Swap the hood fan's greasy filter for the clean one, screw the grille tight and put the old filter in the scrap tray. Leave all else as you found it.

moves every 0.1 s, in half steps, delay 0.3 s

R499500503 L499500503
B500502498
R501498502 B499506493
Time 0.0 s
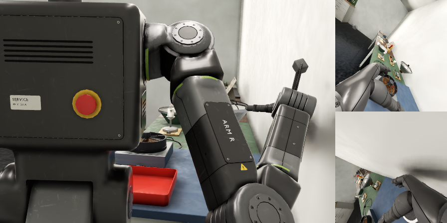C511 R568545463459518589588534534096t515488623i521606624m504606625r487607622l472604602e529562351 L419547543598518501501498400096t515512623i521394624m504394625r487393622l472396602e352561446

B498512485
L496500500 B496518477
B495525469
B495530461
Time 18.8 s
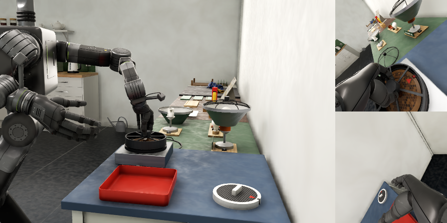C511 R449545453581518556549534420096t515488623i521606624m504606625r487607622l472604602e332563472 L479589582500600500485500401033t514477624i522431626m504429626r487437621l472435609e445515623

L497498505498380499500
L497500503499380498500
L497500503500380500500e497500526
L496498501500380500500
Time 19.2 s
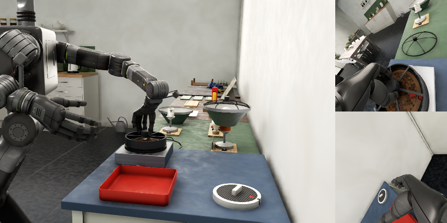C511 R449545453581518556549534420096t515488623i521606624m504606625r487607622l472604602e332563472 L479589583500600500563500423033t515477624i522431626m504428626r487437621l472435609e445521616

L496498501499380498500
L496500499499378498500t503471490i498520494
L498500499499378498500t503469489i498521493
L498500499498378501500t503472491i499519494m501511496
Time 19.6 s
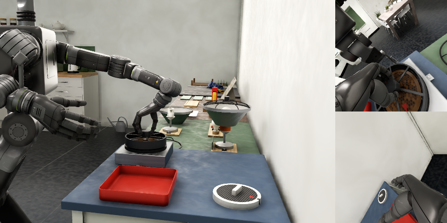C511 R449545453581518556549534420096t515488623i521606624m504606625r487607622l472604602e332562472 L478589583500600501600500494033t515477624i522431626m504429625r487437621l472435609e444522621

L499498498498378501500t503469489i499521493m501512496
L499498498500382500500t502467488
L501498498499396498500i499521493
L501498498498416499500t502470490i499520494m500511497
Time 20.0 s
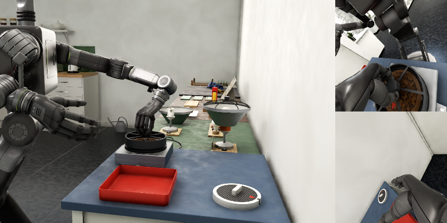C511 R449545453581518556549534420096t515488623i521606624m504606625r487607622l472604602e332562472 L477589583500600501571499570033t516478624i521431626m504429625r487437621l472435609e438526641

L502498499498450501500t502469489
L502498499500480500500
L502500499500496500500t502476493i500517495m501510497
Lt502477493i500516495
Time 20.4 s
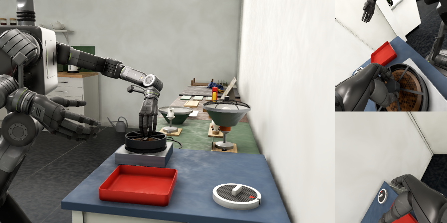C511 R449545453581518556549534420096t515488623i521606624m504606625r487607622l472604602e332562472 L477589582500600500508500600033t516478624i521431626m504429625r487437621l472435609e428526659

L502498501t502473492i500518495
Lt501486497i499509498m500505499
L502500501500504500500t499500500i499500500m499500500
L503500503500506500500t500501500i499499500m500499500r500499500l500499500
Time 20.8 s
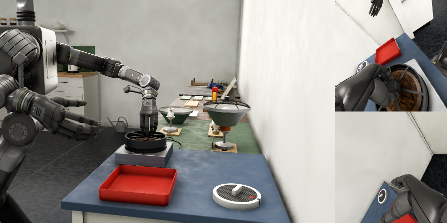C511 R449545453581518556549534420096t515488623i521606624m504606625r487607622l472604602e332562472 L477589582500600500499500600033t516478624i521431626m504429626r487437621l472435609e427525660

L504500505500508500500t500501500i500498500m500498500r500498500l500498500
L504500505500522500500t499501500i500498500m500498500r500497500l500497500
L502500506500544500500t499502500i500498500m500497500r500496500l500496500
L502500506502572499500t499507499i500492499m500492499r500489500l500488500
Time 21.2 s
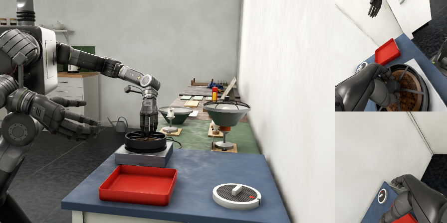C511 R449545453581518556549534420096t515488623i521606624m504606625r487607622l472604602e332562472 L477589582500600500501500600037t516480624i521429626m503428626r487437621l472434609e428526660

L502500506502598499500t500508500i500490499m501491499r500488500l501487500
L503500503500616500500t500505500i500493499m501494499r500488500l501489499
L504500501501620502500i500498500m500499500r500493500l500494499
L504498501501620502500i500501500m500501500
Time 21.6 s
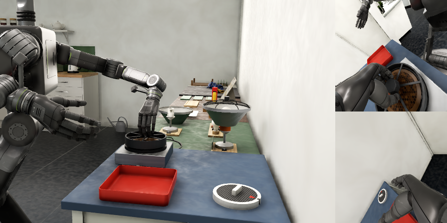C511 R449545453581518556549534420096t515488623i521606624m504606625r487607622l472604602e332562472 L477589583501600500536499593047t515484624i521423626m503422625r487428621l472425610e431527655

L503498503502622499500
L503498503502620499500
L503498503502622499500
L505498503502622499500
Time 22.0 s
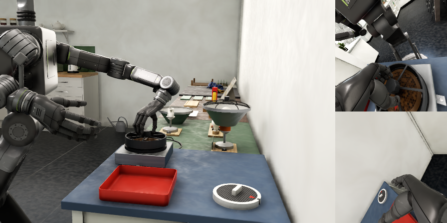C511 R449545453581518556548534420096t515488623i521606624m504606625r487607622l472604602e332562472 L478589583500600499593500538054t515488624i521418625m504418625r487419621l472417609e441525634

L504500501502622499500
L504500501502620499500e504488484
L504498499500622500500
L502498499500620500500
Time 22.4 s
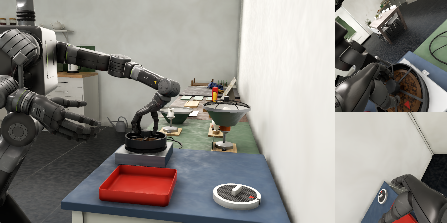C511 R449545453581518556549534420096t515488623i521606624m504606625r487607622l472604602e332562472 L479589583500600499590499457054t515488624i521419625m504419625r487419621l472417609e445521618

L502498499500620500500
L499500498500618500500e504452528
L499500498500618500500e498456544
L499500498500620500500
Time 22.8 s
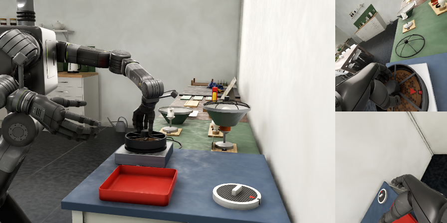C511 R449545453581518556549534420096t515488623i521606624m504606625r487607622l472604602e332563472 L479589582500600500529500404054t515488624i521419625m504419625r487419621l472417609e446517618

L498500499500620500500
L498500499500620500500e482470576
L496498499500620500500e473486589
L496498499500608500500t500496500i500504500m500505500r500503500l500504500
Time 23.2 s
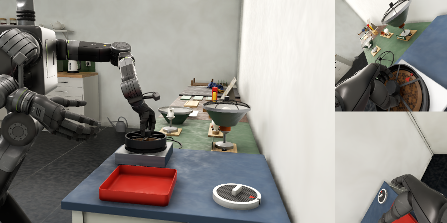C511 R449545453581518556549534420096t515488623i521606624m504606625r487607622l472604602e332562473 L479589582500600500449500414054t515488624i521419625m504419625r487419621l472417609e445508626

L498498501500590500500t500490500m500502500
L500498500500562500500t500498500i500502500r500502500
Lt500495500i500503500m500502500r500501500
L501500502498508501500t500502500i500501500m500502500
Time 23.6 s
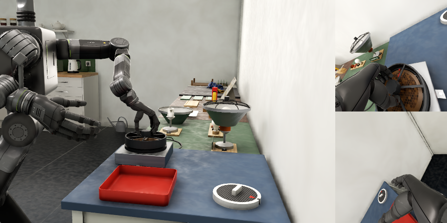C511 R449545453581518556549534420096t515488623i521606624m504606625r487607622l472604602e332563472 L478589581500600500403500476050t515486624i521421625m504421625r487421621l472419609e441503642

hold
Lt500496500i500504500m500504500r500505500l500507500
Lt500496500m500504500
Lt500496500i500505500m500505500r500505500l500506500
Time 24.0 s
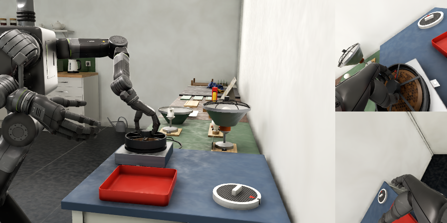C511 R449545453581518556549534420096t515488623i521606624m504606625r487607622l472604602e332563472 L478589581500600500400500496044t515482624i521423625m504423625r487422621l472420609e438501647

Lt500501500i500504500m500504500r500505500l500506500
Li500504500m500504500r500505500l500505500
Lt500494499i500502500m500501500r500504500l500502500
Lt501479495i500508498m500503499
